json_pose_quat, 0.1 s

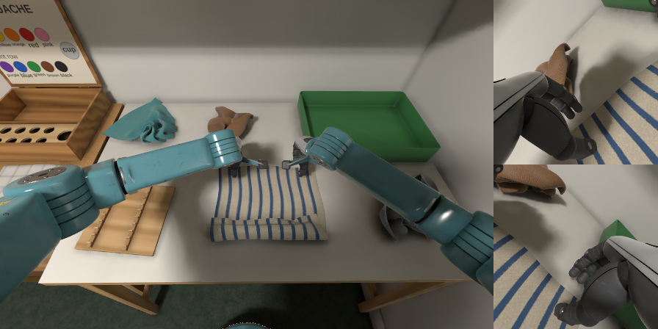R 569 -154 48, 3 0 -100, 100 1 3, 43, tips 15 18 124, 21 76 125, 4 76 125. L 567 35 46, 2 0 -100, -100 -1 -2, 43, tips 14 -18 125, 21 -76 126, 4 -76 125. Base. Head 0 52. Camera 137 0 596, 62 0 -78, 0 -100 0
{"right": {"position": [0.569, -0.154, 0.048], "rotation": [0.011, 0.702, 0.712, 0.009], "gripper": 0.043, "thumb": [0.015, 0.018, 0.124], "index": [0.021, 0.076, 0.125], "middle": [0.004, 0.076, 0.125]}, "left": {"position": [0.567, 0.035, 0.046], "rotation": [0.007, -0.710, 0.704, -0.007], "gripper": 0.043, "thumb": [0.014, -0.018, 0.125], "index": [0.021, -0.076, 0.126], "middle": [0.004, -0.076, 0.125]}, "base": [0.000, 0.000, 0.000], "head": [0.000, 0.901]}

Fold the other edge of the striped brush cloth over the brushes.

{"right": {"position": [0.567, -0.154, 0.039]}, "left": {"position": [0.567, 0.035, 0.038], "thumb": [0.015, -0.018, 0.125]}}
